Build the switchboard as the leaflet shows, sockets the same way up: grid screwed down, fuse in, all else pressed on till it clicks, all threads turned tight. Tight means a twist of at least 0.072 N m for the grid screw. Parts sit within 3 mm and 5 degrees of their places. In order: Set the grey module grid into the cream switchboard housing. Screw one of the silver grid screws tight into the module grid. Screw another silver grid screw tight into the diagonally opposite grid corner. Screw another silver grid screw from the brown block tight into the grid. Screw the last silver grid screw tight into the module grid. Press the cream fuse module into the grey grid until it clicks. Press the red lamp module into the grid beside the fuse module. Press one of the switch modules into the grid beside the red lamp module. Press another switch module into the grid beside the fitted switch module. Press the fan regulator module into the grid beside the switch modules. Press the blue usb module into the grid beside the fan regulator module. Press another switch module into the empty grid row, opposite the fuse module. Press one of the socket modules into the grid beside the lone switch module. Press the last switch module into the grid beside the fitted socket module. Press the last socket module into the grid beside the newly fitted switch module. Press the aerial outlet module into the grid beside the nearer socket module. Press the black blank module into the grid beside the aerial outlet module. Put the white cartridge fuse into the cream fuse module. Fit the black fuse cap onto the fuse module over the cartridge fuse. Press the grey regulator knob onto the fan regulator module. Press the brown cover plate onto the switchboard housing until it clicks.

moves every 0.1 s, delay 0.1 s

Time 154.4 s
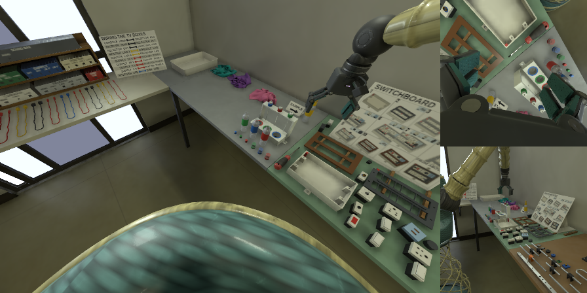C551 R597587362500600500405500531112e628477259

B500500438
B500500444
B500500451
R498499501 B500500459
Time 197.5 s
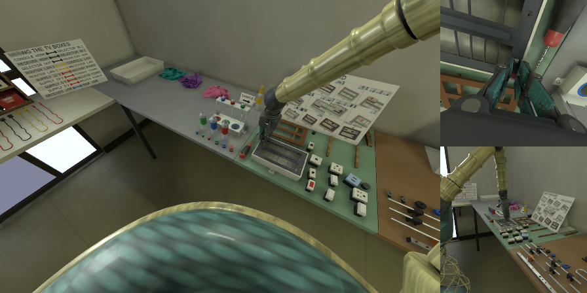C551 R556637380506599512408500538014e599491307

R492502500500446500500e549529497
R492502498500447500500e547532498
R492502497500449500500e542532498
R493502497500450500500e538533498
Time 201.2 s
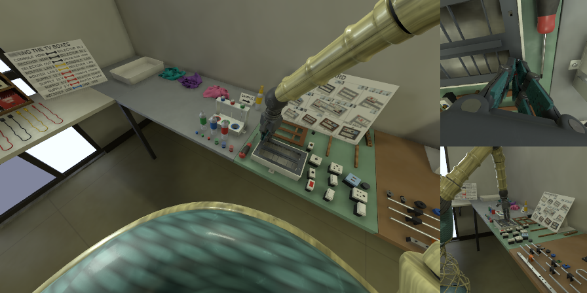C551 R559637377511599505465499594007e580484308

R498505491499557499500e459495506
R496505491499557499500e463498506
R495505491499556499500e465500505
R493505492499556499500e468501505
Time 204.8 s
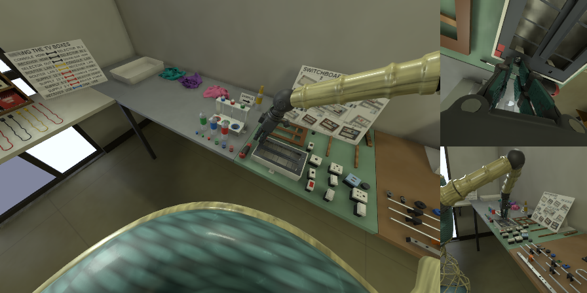C551 R549637377479598507471501404014e639523302

R497504499500487501500
hold
hold
R497504500499500501486
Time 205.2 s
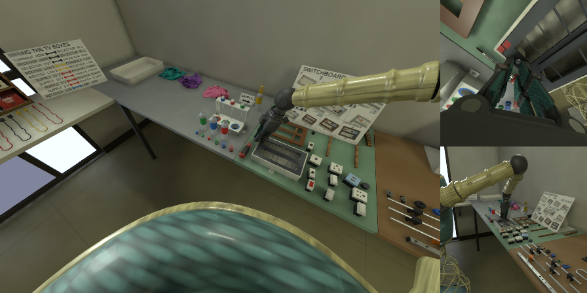C551 R550637376478598503490501401014e640525302

hold
hold
hold
R497503502500502501500
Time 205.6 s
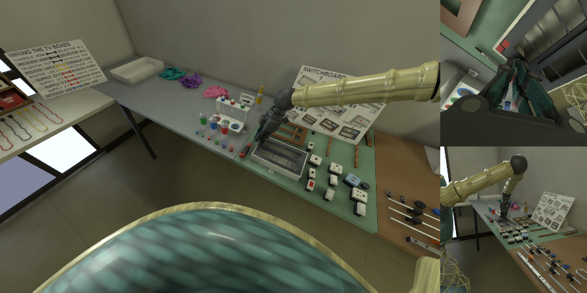C551 R549638376479598503490500400008e640525302

R498503503500516501500
R499503505500533502500e490481498
R500503506500542502500e483473499
R501503505500544501500e475467501
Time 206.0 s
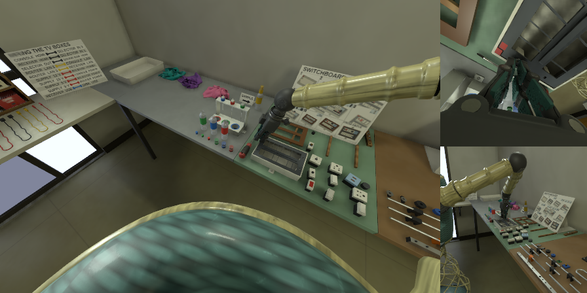C551 R550637377480597509460501408008e636518302

R502504504500544501500
R502504503499544501500
R503504502499544501500e455462507
R502504501499536500500e461471507
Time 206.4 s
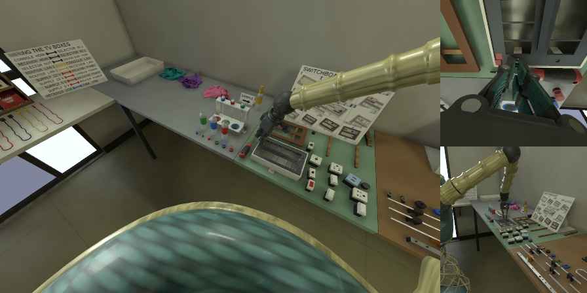C551 R552637379488597520414500449008e621502303

R500504500499521500500
hold
hold
R497504499500503500510
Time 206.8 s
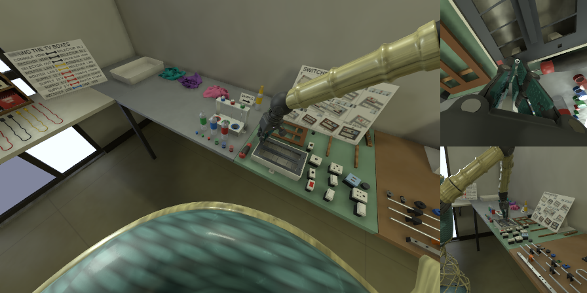C551 R553637380493597522404500471008e616499303

R497504499500502500507
hold
hold
R499504500500500501500
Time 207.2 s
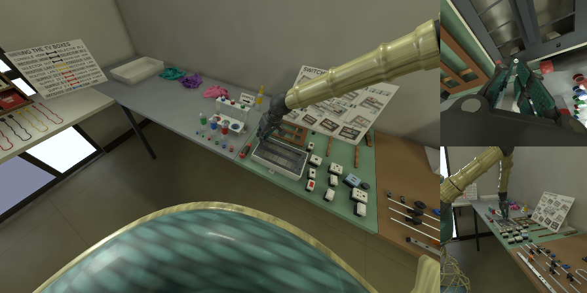C551 R552637379494597522404500471014e615498304

R497503499500486501500
R495502498500469501500
R494502497501460501500e543537495
R495502496501458501500e541541496
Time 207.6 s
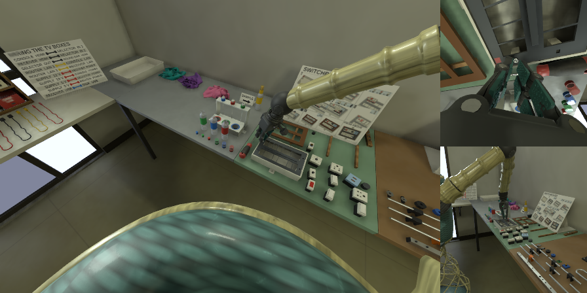C551 R551637379488598518417500444014e626507302

R495502496500457501500e537541497
R496503495500456501500e530539499
R498504495501456501500e523537501
R499504495501467501500e514527502
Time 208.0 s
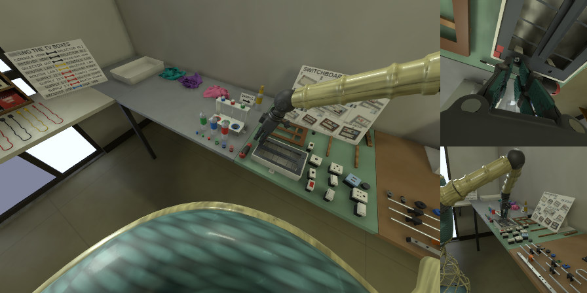C551 R550637376479597507468500405015e639523301

R498504498500485501500e507515502
R497504500
hold
R497504500500500501485
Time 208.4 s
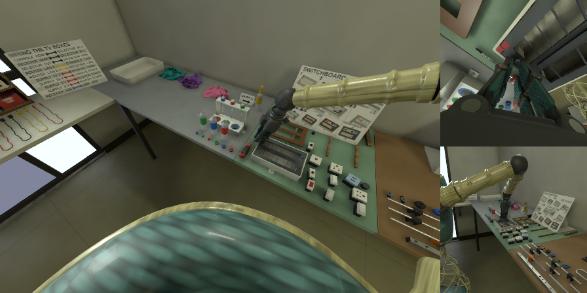C551 R550638376478597503489501401015e641526302

hold
hold
hold
hold
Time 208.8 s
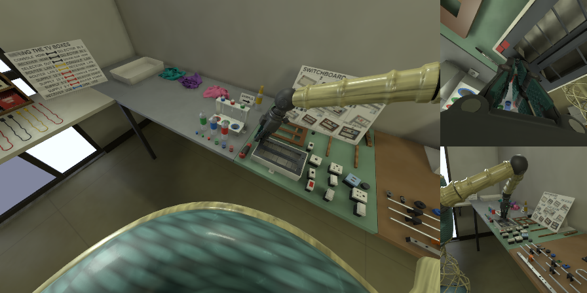C551 R550638376478597503489501401008e640526302

R498504502499512501500
R499504505499530501500
R499504506500541501500e481472501
R500505506500544501500e475469502
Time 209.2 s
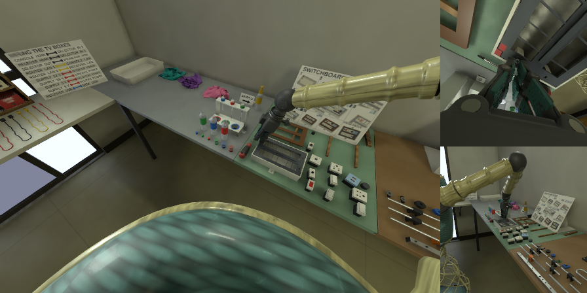C551 R550638377480597510456500410008e636519302

R501505505500545501500e468465504
R502505504499545501500e462463505
R502505503499540501500e460466506
R500505501500525501500e473479505
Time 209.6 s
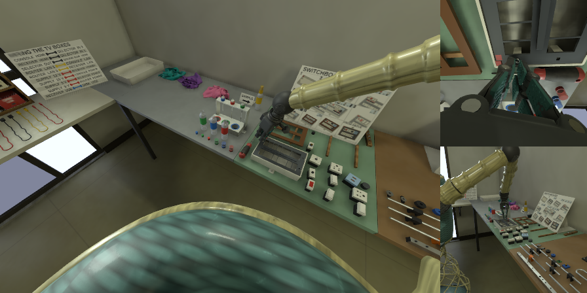C551 R552637379489597520412500452008e622503303

Re487492504
hold
hold
R497505500500503500510
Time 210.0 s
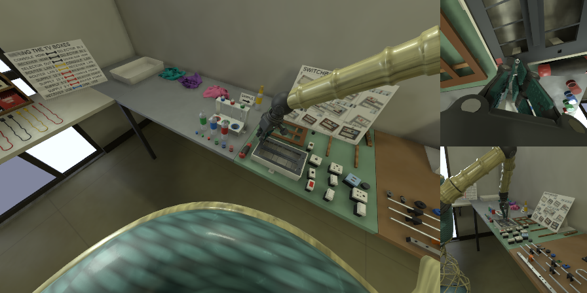C551 R552637379490597521409500458008e620502303

R497505500500503500507
hold
hold
hold
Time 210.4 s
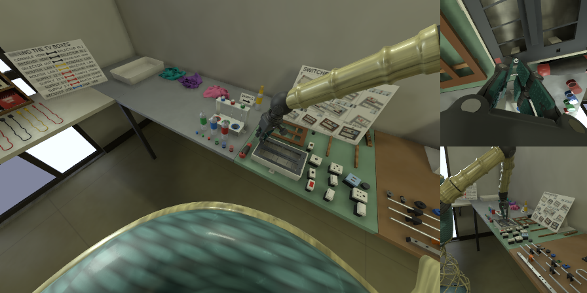C551 R552637379492598520409501459014e619501303

R499504500
R499503500
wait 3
R498503500500498501500
R497503499500483501500e522519498
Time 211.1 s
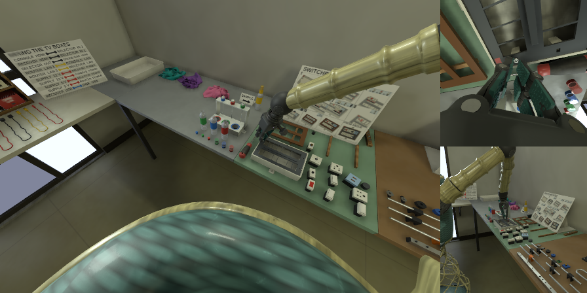C551 R552637379491597520409501458014e619501303

R496502499500468501500
R497502497500460501500e540540496
R497502496500457501500
R496502495501456501500
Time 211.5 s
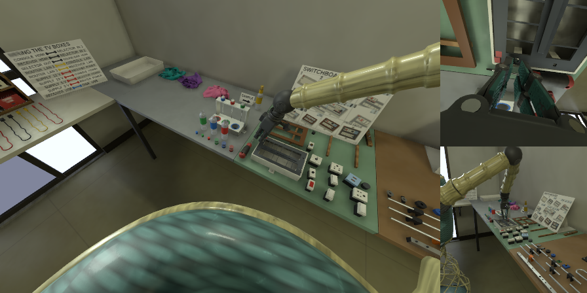C551 R550637378482598512445500417015e634515301

R496503494501455501500e525538501
R498504495500466501500
R499504498500485501500
R498504500500496501500
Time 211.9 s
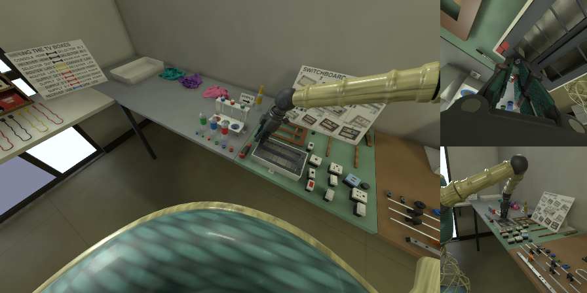C551 R550638376478597503488500401015e640526302

hold
R498504500
R498504500500501501503
R498501500
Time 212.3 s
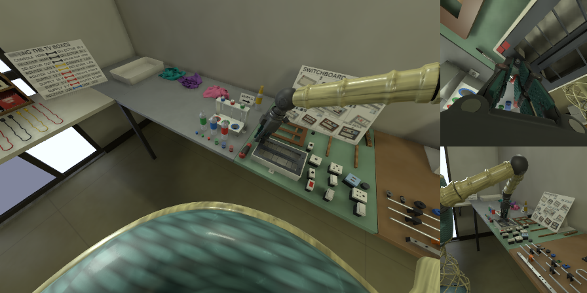C551 R550638376478597503489501401016e641526302

R498495500
R505492498499499501500
R516492496500498500500
R530496493500497500500e521505479
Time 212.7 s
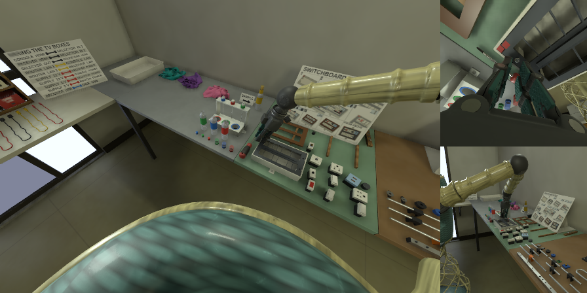C551 R553635375477597503490500400018e643525298

R543499490500495500500e527510472
R553502488500494499500e532512465
R558501487500493499500e532513462
R560502486499493499500e530513461
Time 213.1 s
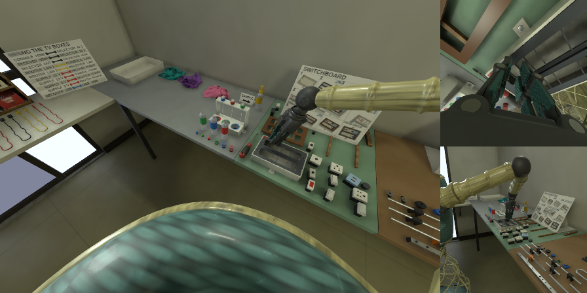C551 R574635370477597501499501400018e656530284

R561502486499493499500e527513461
R560502487500493499500e525513461
R560502487500492499500e522513463
R560502486500492498500e519513465
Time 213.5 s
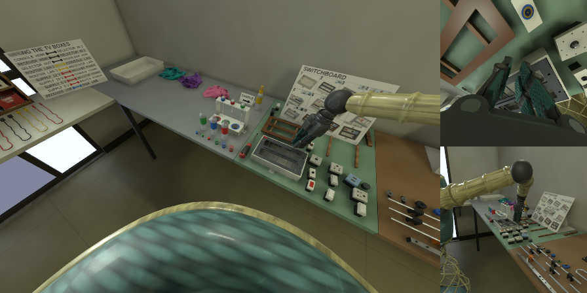C551 R600636364478597498510501401018e667536267

R560502486500493498500e517512465
R560502486500493499500e515512466
R561501487499493499500e513512469
R561501487499493498500e511512472
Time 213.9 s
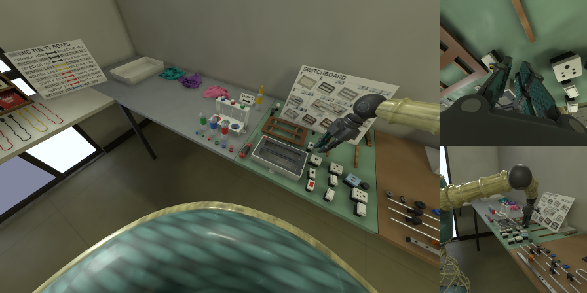C551 R626637358479598496521501402018e674542252

R561502487500493498500e509511474
R560502487500493498500e508510474
R560501487500493498500e506509479
R561501490500491498500e505510484
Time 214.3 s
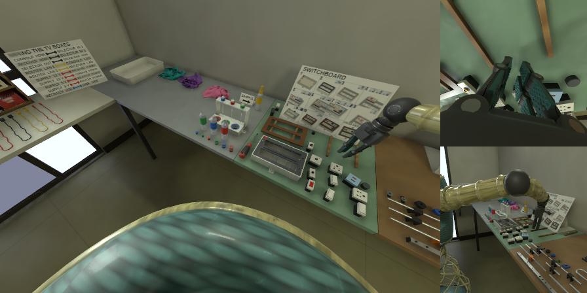C551 R652638352481598494531501405018e678547241

R561501494500490498500
R559500506500486498500
R556498521501482497500
R548497536501478497500
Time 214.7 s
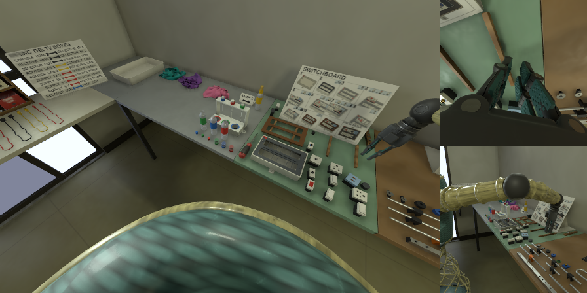C551 R678638354483598492550501413018e678549243

R540497545501476497500e487502553
R532496547502477497500
R527497542502480497500
R519500533502485497500
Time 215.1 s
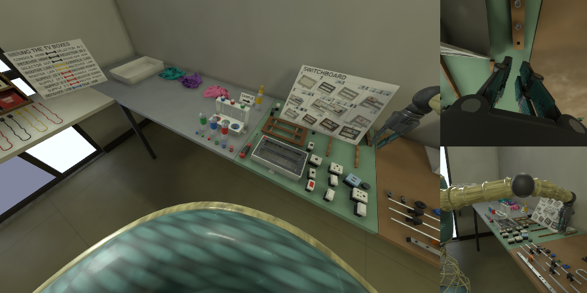C551 R694637371489599489575501434018e672550265

R510506522501490497500
R504509512501495498500
R501510505
R499507502
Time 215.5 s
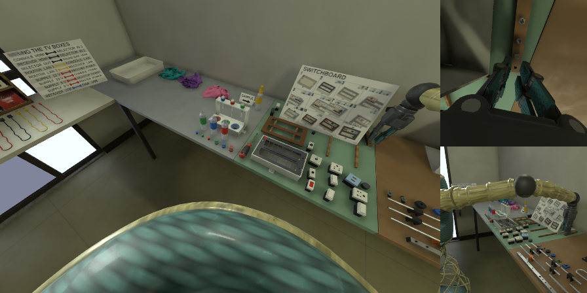C551 R697641377491599489581500442018e669553272

R498503501
hold
hold
hold
hold
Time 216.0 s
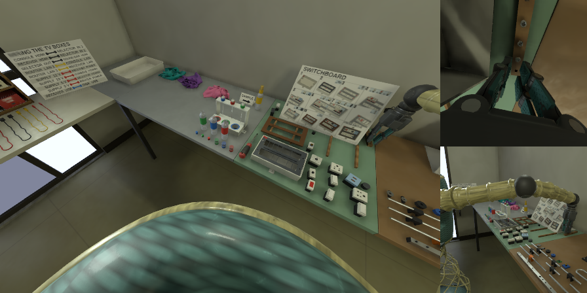C551 R697642378492599489581500441018e669553272

hold
hold
R499499499
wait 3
R500503501
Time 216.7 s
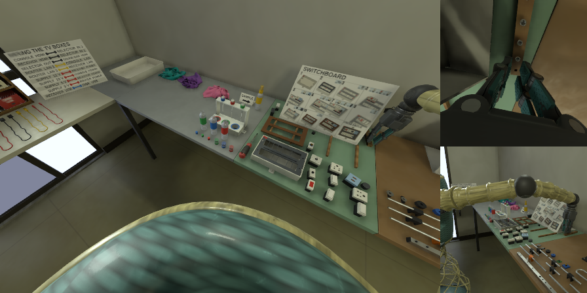C551 R697641377492599489581500441018e669553272

R501506501
hold
hold
R499499500
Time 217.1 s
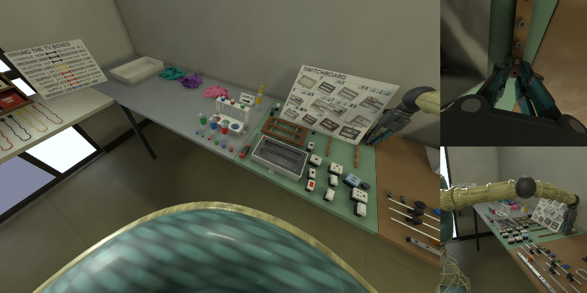C551 R697643378492599489581500441018e669554273

hold
R499499501500500500482
hold
R499499500
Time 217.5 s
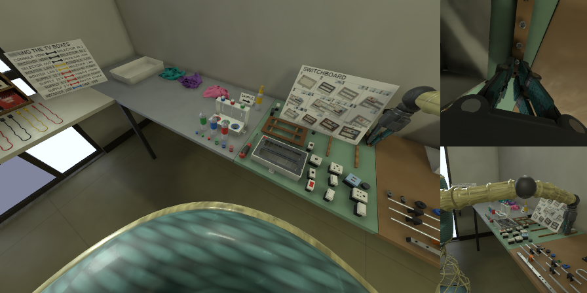C551 R697643378492599489581500441008e669554273

hold
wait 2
R499498500
R499493500
R500488499500499499500e501497496
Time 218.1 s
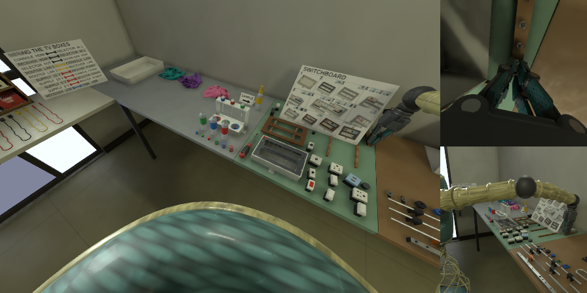C551 R697642378492599489581500441008e669553273

R501488494500497500500e503497492
R502491487500494500500e506498486
R502496475500489500500
R497501463500485500500
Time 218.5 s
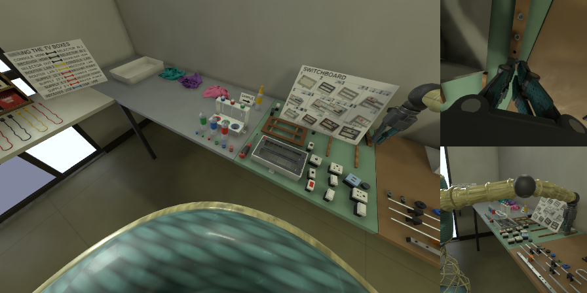C551 R698639372494599488586500450008e672552266

R483502456500483501500
R467501455500483501500e514497450
R454499460499485500500e511499455
R447497467499488500500e507499466
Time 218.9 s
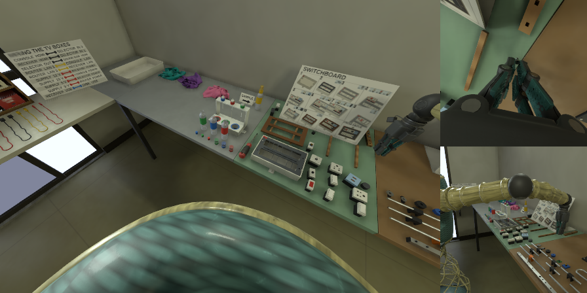C551 R686640354497599488596500472008e678550245

R442496474499491501500e504498476
R440495478499493501500e503499482
R439493482499495501500e501497490
R438492485499496501500e499495498
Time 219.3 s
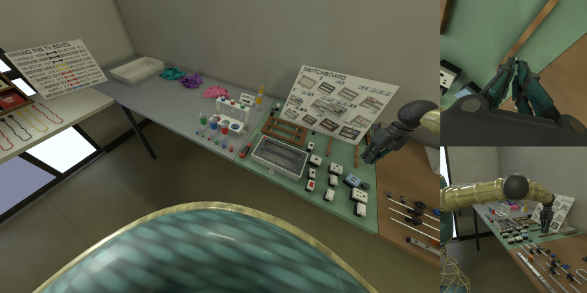C551 R661638344498599488599499483008e679550236

R438492488499496501500e498493503
R438492489499496501500e497492508
R437491490499496501500e496490512
R437491489499496501500e496490513
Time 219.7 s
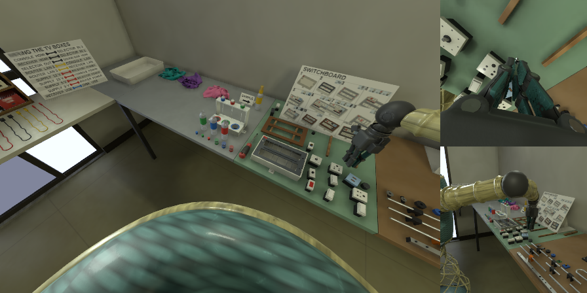C551 R635635339499599487599499489008e678546239

R437492489500496501500e494489517
R437492488500496501500e492486521
R437492488499497501500e491485525
R438492489499497501500e489485529
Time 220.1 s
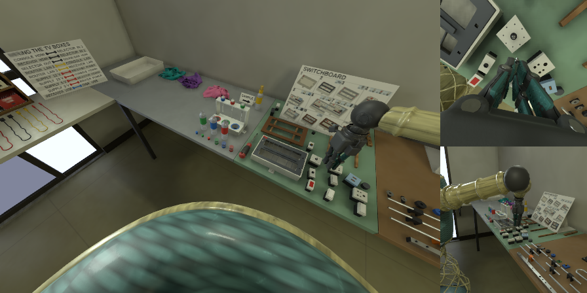C551 R608631334500599487600500495008e675540247

R445493490499497501500e489485527
R455495492499497501500e489490526
R469501495500498501500e492494519
R481507497500499501500e495500514
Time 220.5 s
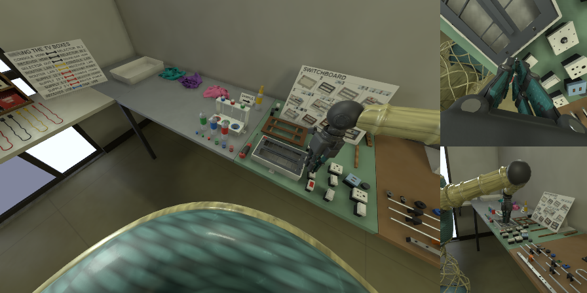C551 R589629330500599487600500500008e671535257

R491510499e498503509
R497511500
R499507500
hold
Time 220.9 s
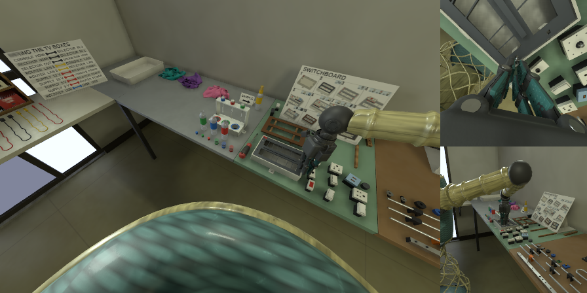C551 R587634330499599486600501500008e670537260

hold
R500502500
R500505500
R499506500
R499505500
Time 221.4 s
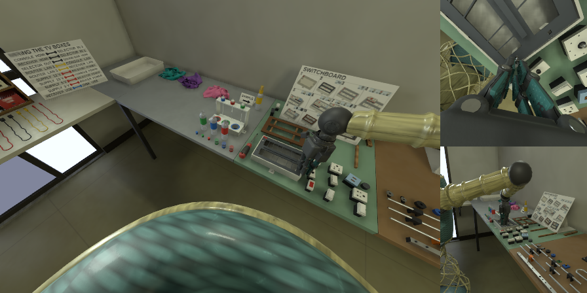C551 R587635330499599486600501500008e670537261

R500504500
R500503500
R500502500
hold
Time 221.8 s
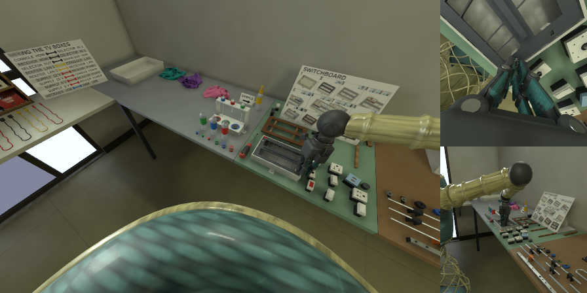C551 R587637330499599487600501500008e670538261

hold
hold
R499501500
R499503500500504499500
R496502501500523500500
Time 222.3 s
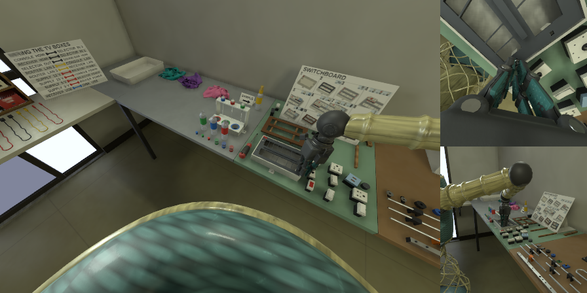C551 R587637330500599487600500499008e670537261

R493501502499543500500e501501497
R492501504499552500500e502502496
R493501505500552500500e502500494
R494501506500551501500e502496492
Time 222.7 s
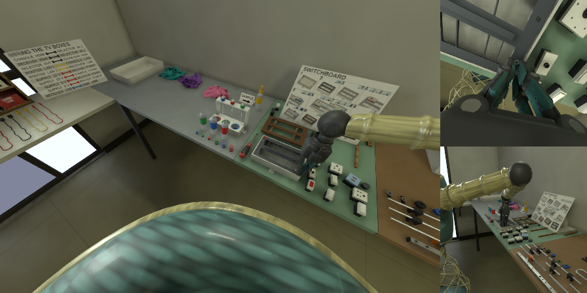C551 R584637331492599488581499441008e670537260

R495501507500551501500e501496493
R497501508500550500500e501496494
R498501508500549500500e500497496
R499501508500548500500e500495496
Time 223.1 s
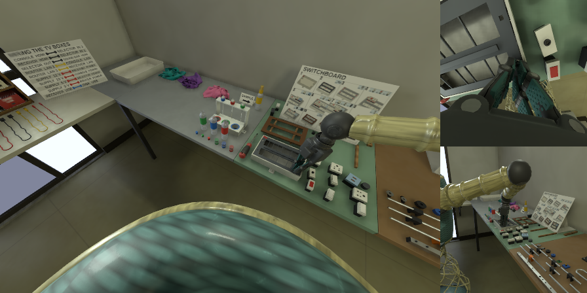C551 R583637333487599497519499402008e671535257

R501501508500547500500e499493497
R502501508500546500500e498492498
R503501507500546500500e498492499
R505501506500546500500e497492500
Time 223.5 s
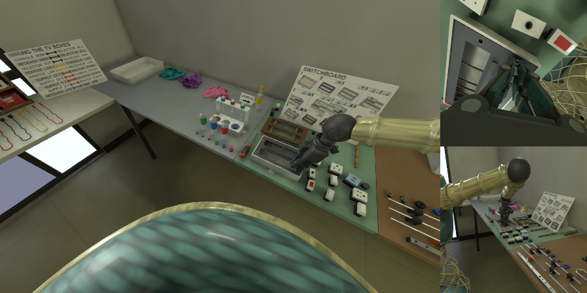C551 R583637337488599506451499413008e670532257

R505501505500546500500e496491501
R506501504500546500500e496492502
R507501503500546500500e496492503
R507501502500546500500e495492505
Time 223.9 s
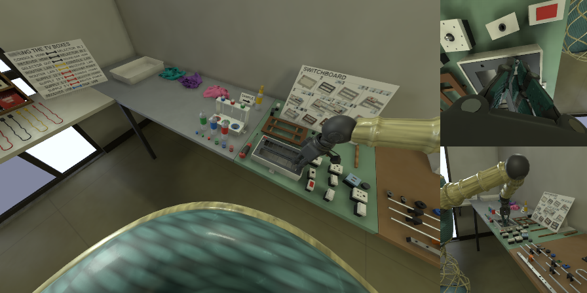C551 R586637338494599513407499464008e668528257

R508501500500547500500e495493505
R508501499499548500500e495492506
R507501497499549500500e494493508
R507501496499549499500e494493509
